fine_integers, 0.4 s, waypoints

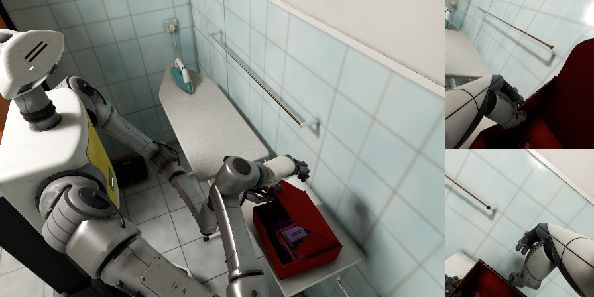R 617 -187 331, 42 2 -91, 91 4 42, 48, tips 13 19 134, 25 83 136, 7 83 136, -11 84 132. L 614 -113 156, 83 -43 -35, -46 -89 0, 2, tips 18 -44 133, 25 -63 135, 6 -61 135, -11 -57 131. Base. Camera 262 -620 999, 24 67 -70, 92 -39 -6
61736,-18708,33089,19450,20255,4490,4821,1337,1873,13387,2525,8279,13577,664,8349,13555,-1117,8425,13155,61441,-11308,15618,23079,-5679,16085,170,1754,-4407,13335,2506,-6268,13524,640,-6127,13504,-1100,-5744,13140,0,0,0

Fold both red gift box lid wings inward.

60253,-18622,31233,19483,20229,4436,4896,1354,1774,13430,2524,8222,13576,660,8189,13545,-1117,8382,13158,61467,-11355,15644,23068,-5710,16052,3,1853,-5098,13139,2391,-5602,13308,635,-6003,13448,-1102,-5737,13141,55,-89,3
